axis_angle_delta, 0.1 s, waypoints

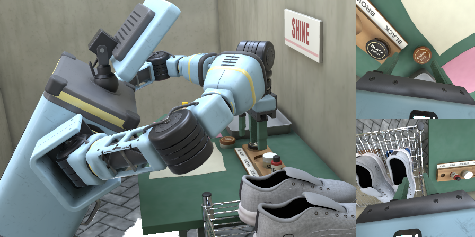R 499 -275 241, 1 0 -100, -10 99 0, 38. L 551 262 68, -1 0 -100, -59 81 0, 85. Base. Camera 207 -1341 694, 9 94 -33, 99 -12 -8

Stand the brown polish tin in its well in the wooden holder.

right position: 0.0 0.1 0.0; rotation: -0.04 -0.28 0.96 0.3
left position: -1.1 1.4 0.0; rotation: 0.00 -0.01 1.00 8.3
base: 0.0 0.0 0.0
